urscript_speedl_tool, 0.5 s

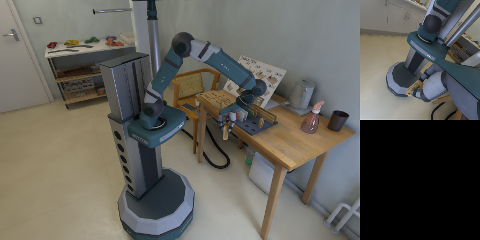R 211 568 766, -2 97 -24, -86 10 51, 6, tips 16 32 124, 17 59 125, 7 45 63. Base. Camera 1475, -1 56 83, 100 2 0

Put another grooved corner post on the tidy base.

speedl(in_tool([-0.202, -0.059, -0.037, 0.52, 0.33, 0.93]), a=5)
rq_move(255)
set_thumb([0.000, 0.000, 0.000])
set_index([0.000, 0.000, 0.000])
set_middle([0.000, 0.000, 0.000])
set_base([0.000, 0.000, 0.000])
